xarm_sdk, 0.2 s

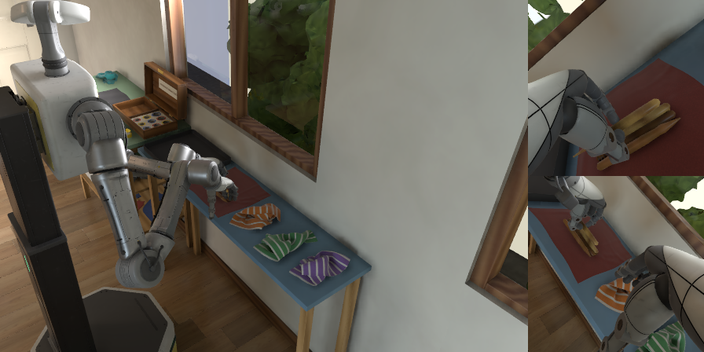R 416 -265 132, 0 0 -100, 90 43 0, 104, tips 9 -10 133, 25 112 135, 6 113 135, -11 113 131. L 549 -53 47, 20 0 -98, -98 2 -20, 2, tips 18 -38 122, 19 -63 123, 7 -48 70, -11 -46 61. Base. Camera -284 -1373 1137, 52 65 -56, 79 -61 3
right.set_servo_cartesian([416.3, -265.0, 131.9, -179.8, -0.3, 115.6])
right.set_gripper_position(850)
right.move_thumb(8.7, -10.1, 133.0)
right.move_index(24.9, 112.3, 134.9)
right.move_middle(6.5, 112.7, 135.3)
right.move_ring(-11.4, 113.2, 131.3)
left.set_servo_cartesian([549.0, -52.5, 47.2, -168.6, 0.1, -91.1])
left.set_gripper_position(15)
left.move_thumb(17.6, -37.8, 121.8)
left.move_index(18.7, -63.5, 123.4)
left.move_middle(7.0, -48.2, 69.6)
left.move_ring(-10.8, -45.6, 61.4)
base.move(0.0, 0.0, 0.0)

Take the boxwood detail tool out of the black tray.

right.set_servo_cartesian([416.1, -264.8, 131.9, -179.8, -0.2, 115.6])
right.move_thumb(8.8, -9.9, 133.1)
right.move_index(24.9, 112.2, 134.9)
right.move_middle(6.5, 112.7, 135.4)
right.move_ring(-11.4, 113.0, 131.4)
left.set_servo_cartesian([548.3, -58.4, 38.6, -168.2, 0.1, -91.1])
left.set_gripper_position(0)
left.move_thumb(17.5, -41.3, 121.2)
left.move_index(19.0, -59.7, 121.9)
left.move_middle(6.9, -47.9, 69.9)
left.move_ring(-10.8, -45.6, 61.3)
